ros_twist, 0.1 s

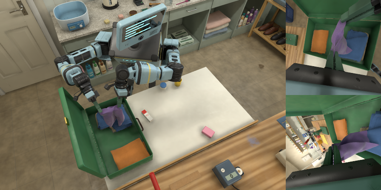R 640 -108 270, 55 60 -58, -50 -32 -80, 4. L 588 -6 280, 42 -9 -90, -80 -51 -32, 3. Base. Camera 1172 267 1240, -57 -12 -81, -17 98 -3

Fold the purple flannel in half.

right_twist: {linear: {x: 0.098, y: 0.072, z: -0.045}, angular: {x: 0.07, y: -0.09, z: 0.00}}
right_gripper: {position: 0.006}
left_twist: {linear: {x: 0.095, y: 0.071, z: -0.048}, angular: {x: 0.12, y: -0.11, z: 0.03}}
left_gripper: {position: 0.000}
cmd_vel: {linear: {x: 0.000, y: 0.000}, angular: {z: 0.00}}
